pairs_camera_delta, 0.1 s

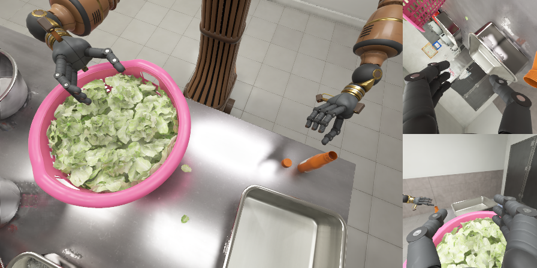R -236 -126 471, 72 65 -23, -69 67 -28, 89, tips 0 -54 145, 23 53 147, 0 53 147, -23 53 147. L 389 -3 655, -61 79 3, 66 50 56, 76, tips 0 48 145, 23 -46 147, 0 -46 147, -23 -46 147. Camera 888, 3 -36 -93

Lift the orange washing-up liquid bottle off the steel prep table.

R: position x=+0 y=+0 z=+0 grip=+1 thumb thumb_x=+0 thumb_y=+0 thumb_z=+0 index index_x=+0 index_y=+0 index_z=+0 middle middle_x=+0 middle_y=+0 middle_z=+0 ring ring_x=+0 ring_y=+0 ring_z=+0 | L: position x=+3 y=+19 z=+5 rotation rx=+8.0 ry=-15.9 rz=-9.2 grip=+1 thumb thumb_x=+0 thumb_y=+0 thumb_z=+0 index index_x=+0 index_y=+0 index_z=+0 middle middle_x=+0 middle_y=+0 middle_z=+0 ring ring_x=+0 ring_y=+0 ring_z=+0
